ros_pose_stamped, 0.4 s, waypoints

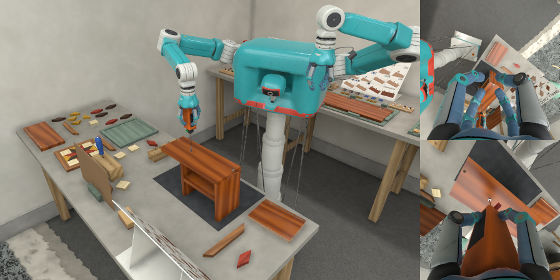R 476 -226 375, 0 -1 -100, 38 93 -1, 35, tips 0 -25 122, 27 0 122, 0 23 122, -22 0 122. L 382 242 587, 1 0 -100, 44 90 0, 29, tips 0 21 123, 22 0 123, 0 -21 123, -22 0 123. Base. Camera 1391 413 967, -73 -43 -52, -50 87 -2
right_pose: {position: {x: 0.4759, y: -0.2258, z: 0.3755}, orientation: {x: -0.193, y: -0.981, z: 0.003, w: 0.002}}
right_gripper: {position: 0.0348}
right_thumb: {thumb_x: 0.0000, thumb_y: -0.0254, thumb_z: 0.1217}
right_index: {index_x: 0.0265, index_y: 0.0000, index_z: 0.1221}
right_middle: {middle_x: 0.0000, middle_y: 0.0227, middle_z: 0.1222}
right_ring: {ring_x: -0.0217, ring_y: 0.0000, ring_z: 0.1221}
left_pose: {position: {x: 0.3817, y: 0.2424, z: 0.5874}, orientation: {x: 0.225, y: 0.974, z: 0.000, w: 0.006}}
left_gripper: {position: 0.0294}
left_thumb: {thumb_x: 0.0000, thumb_y: 0.0215, thumb_z: 0.1229}
left_index: {index_x: 0.0217, index_y: 0.0000, index_z: 0.1232}
left_middle: {middle_x: 0.0000, middle_y: -0.0213, middle_z: 0.1234}
left_ring: {ring_x: -0.0217, ring_y: 0.0000, ring_z: 0.1233}
base: {forward: 0.0000, left: 0.0000, turn_left: 0.000}

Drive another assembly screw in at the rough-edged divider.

right_pose: {position: {x: 0.4752, y: -0.2272, z: 0.3651}, orientation: {x: -0.205, y: -0.979, z: 0.004, w: 0.006}}
right_gripper: {position: 0.0198}
right_thumb: {thumb_x: -0.0010, thumb_y: 0.0076, thumb_z: 0.0996}
right_index: {index_x: -0.0184, index_y: 0.0000, index_z: 0.0861}
right_middle: {middle_x: 0.0000, middle_y: -0.0213, middle_z: 0.0831}
right_ring: {ring_x: 0.0213, ring_y: 0.0000, ring_z: 0.0842}
left_pose: {position: {x: 0.3828, y: 0.2419, z: 0.5872}, orientation: {x: 0.225, y: 0.974, z: 0.000, w: 0.006}}
left_gripper: {position: 0.0293}
left_thumb: {thumb_x: 0.0000, thumb_y: 0.0212, thumb_z: 0.1229}
left_index: {index_x: 0.0219, index_y: 0.0000, index_z: 0.1232}
left_middle: {middle_x: 0.0000, middle_y: -0.0215, middle_z: 0.1233}
left_ring: {ring_x: -0.0219, ring_y: 0.0000, ring_z: 0.1234}
base: {forward: 0.0001, left: 0.0000, turn_left: 0.000}
